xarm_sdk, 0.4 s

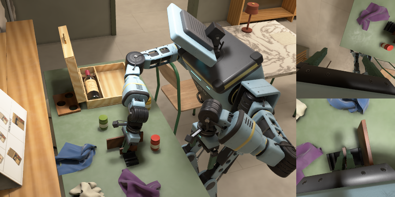R 572 35 43, 33 -2 -94, -10 -99 -1, 7. L 400 381 284, 0 0 -100, 0 -100 0, 110. Base. Camera 958 1020 1192, -35 -70 -62, -90 43 3
right.set_servo_cartesian([571.7, 35.3, 43.2, -179.3, -19.2, -6.0])
right.set_gripper_position(55)
left.set_servo_cartesian([400.5, 381.1, 283.6, 179.8, -0.1, 0.0])
left.set_gripper_position(850)
base.move(0.0, 0.0, 0.0)

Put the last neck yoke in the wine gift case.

right.set_servo_cartesian([568.6, 29.0, 109.8, -179.3, -19.2, -6.0])
right.set_gripper_position(0)
left.set_servo_cartesian([400.3, 381.1, 283.8, 179.8, -0.1, 0.0])
